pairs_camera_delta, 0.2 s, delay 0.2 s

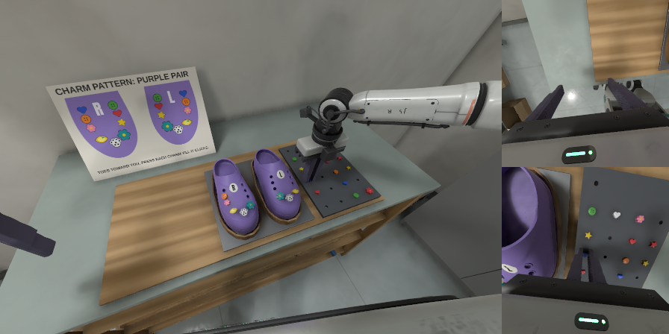R 189 34 605, 0 65 76, 94 -25 22, 13. L -390 145 286, 0 65 76, 94 -26 22, 110. Base. Head -7 49. Camera 1333, 0 -65 -76

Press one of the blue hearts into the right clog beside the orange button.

R: position x=+0 y=-12 z=-12 rotation rx=+0.5 ry=+0.4 rz=-0.3 grip=-1 | L: position x=+0 y=+0 z=+0 | base forward=+0 left=+0 turn_left=+0.0 | head pan=-0.1 tilt=+0.0
